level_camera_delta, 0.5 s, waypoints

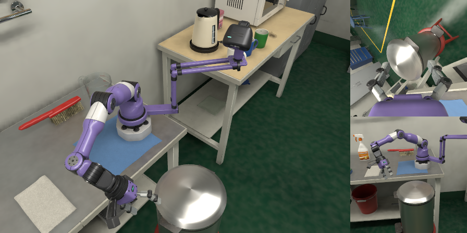R -80 738 380, 60 80 -4, -80 60 -2, 82. Camera 1645, 0 69 72, 100 0 0

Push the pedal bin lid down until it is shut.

done
